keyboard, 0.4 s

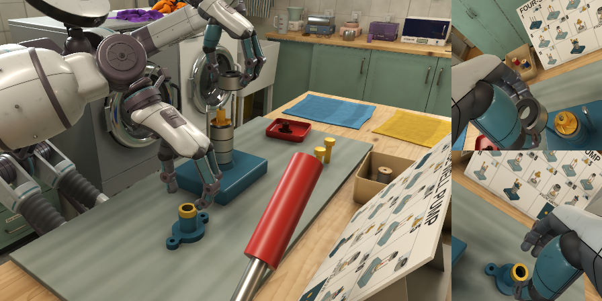R -66 365 581, 1 100 0, 82 -1 -57, 54, tips 21 21 153, 34 95 155, 9 96 154. L 14 212 824, 0 100 1, -94 0 34, 50, tips 22 -23 153, 33 -93 155, 9 -92 154. Camera 1374, 1 44 90, 100 -1 0

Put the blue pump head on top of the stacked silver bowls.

L> a14 f2 s26 e10 x15
